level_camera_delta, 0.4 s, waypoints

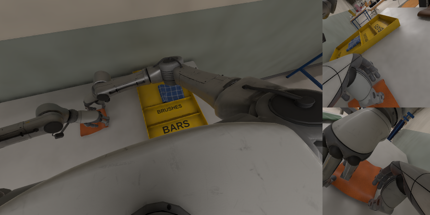R -393 617 292, -5 100 -2, -94 -5 -34, 35, tips 15 26 134, 26 78 135, 7 76 135, -11 43 70. L -353 618 186, -3 100 -1, -94 -4 -33, 36, tips 14 -24 134, 25 -77 135, 7 -77 135, -11 -43 70. Base. Camera 1461, 0 90 44, 100 0 0

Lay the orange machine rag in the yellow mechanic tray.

R512502504499500503505t499497500i500501500m500502500r500500501 L514501505500500501503t500502501i500498501m500498501r500500501 B500500500
